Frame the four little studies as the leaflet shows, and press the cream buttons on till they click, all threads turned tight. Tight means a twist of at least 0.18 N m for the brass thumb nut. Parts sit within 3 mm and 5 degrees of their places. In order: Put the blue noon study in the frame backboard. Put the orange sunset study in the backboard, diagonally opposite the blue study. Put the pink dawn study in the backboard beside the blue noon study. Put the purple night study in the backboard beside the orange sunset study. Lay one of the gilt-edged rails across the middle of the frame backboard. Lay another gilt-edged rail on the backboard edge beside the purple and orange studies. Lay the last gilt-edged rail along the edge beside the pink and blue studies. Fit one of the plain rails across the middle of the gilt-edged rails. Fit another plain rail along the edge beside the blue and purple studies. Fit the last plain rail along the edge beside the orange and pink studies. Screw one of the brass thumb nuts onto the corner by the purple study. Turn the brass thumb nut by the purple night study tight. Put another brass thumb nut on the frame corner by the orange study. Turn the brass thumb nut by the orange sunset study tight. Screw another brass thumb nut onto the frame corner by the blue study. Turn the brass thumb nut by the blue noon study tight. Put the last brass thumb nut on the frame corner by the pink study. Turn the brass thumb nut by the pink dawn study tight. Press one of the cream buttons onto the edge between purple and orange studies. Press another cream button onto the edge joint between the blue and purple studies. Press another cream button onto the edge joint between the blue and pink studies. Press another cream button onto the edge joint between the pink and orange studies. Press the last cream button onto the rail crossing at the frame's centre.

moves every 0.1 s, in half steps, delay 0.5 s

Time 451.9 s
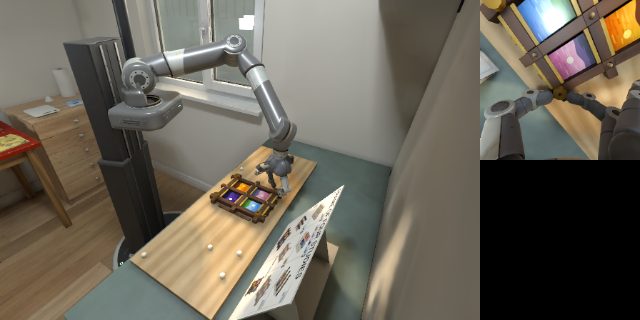C532 R540667453501600500461500592024t500475659i530625657m500522661r470626655e495540519

R500500500500430500500i500501499
R500500500500408500500
R500500500500396500500
R502498499500392500500
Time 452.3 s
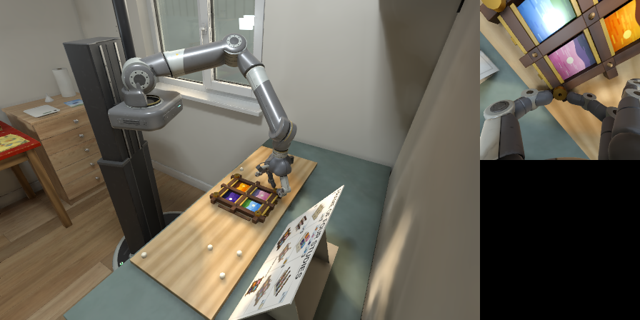C532 R540667453501600500461500592024t500475658i530622660m500522660r470625656e495540519

R500498500500392500500
R500500500500392500500
R500500500500392500500
R500500500500392500500
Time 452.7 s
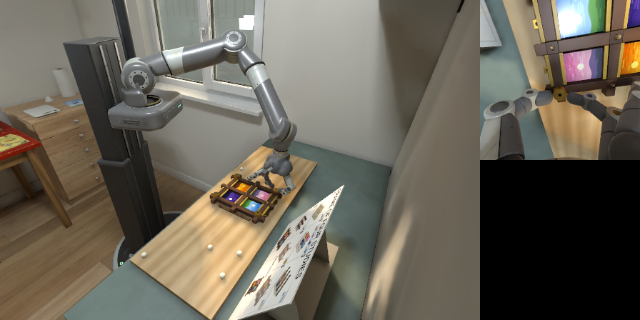C532 R540667453500600500422500562024t500475658i530625657m500522660r470625657e495535514

R500500500500392500500
R500498500500392500500
R500498500500392500500
R499500498500392500500
